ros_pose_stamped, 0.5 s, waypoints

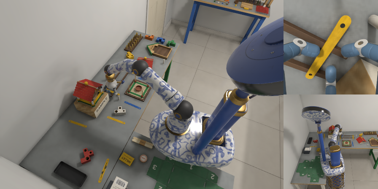R 583 -269 27, 0 1 -100, 24 97 1, 36, tips 0 -27 132, 22 13 132, -22 13 133. Base. Camera 212 563 1183, 9 -59 -80, -98 -19 3
pose: {position: {x: 0.5827, y: -0.2687, z: 0.0270}, orientation: {x: 0.122, y: 0.993, z: 0.005, w: 0.001}}
gripper: {position: 0.0360}
thumb: {thumb_x: 0.0000, thumb_y: -0.0265, thumb_z: 0.1325}
index: {index_x: 0.0224, index_y: 0.0128, index_z: 0.1324}
middle: {middle_x: -0.0221, middle_y: 0.0131, middle_z: 0.1326}
base: {forward: 0.0000, left: 0.0000, turn_left: 0.000}

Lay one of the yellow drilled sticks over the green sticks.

pose: {position: {x: 0.5854, y: -0.2694, z: 0.0085}, orientation: {x: 0.122, y: 0.993, z: 0.002, w: 0.004}}
gripper: {position: 0.0347}
thumb: {thumb_x: 0.0000, thumb_y: -0.0249, thumb_z: 0.1325}
index: {index_x: 0.0215, index_y: 0.0123, index_z: 0.1324}
middle: {middle_x: -0.0212, middle_y: 0.0122, middle_z: 0.1327}
base: {forward: -0.0001, left: 0.0001, turn_left: 0.000}
